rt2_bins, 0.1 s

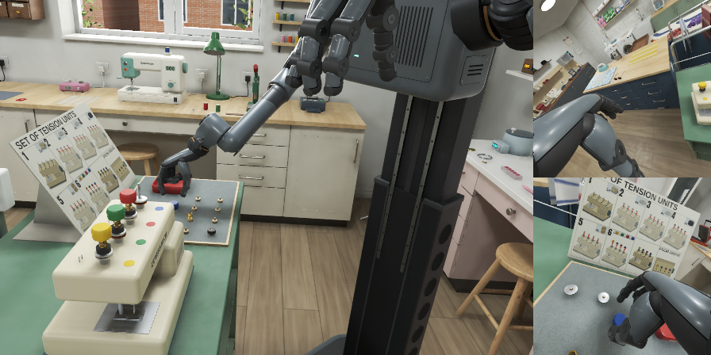R 380 -476 73, 18 19 -96, 58 -81 -5, 26, tips 16 17 123, 26 75 125, 6 44 74, -13 40 67. L 548 258 542, 0 0 -100, -100 0 0, 96, tips 17 13 122, 29 -106 123, 6 -107 125, -18 -107 121. Camera 858 515 597, -59 -70 -40, -78 62 6

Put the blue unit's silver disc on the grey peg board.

0 129 130 130 122 134 139 186 128 128 128 128 128 128 128 128 128 128 128 128 128 128 128 128 128 128 0 128 128 128 128 128 128 128 128 128 128 128 128
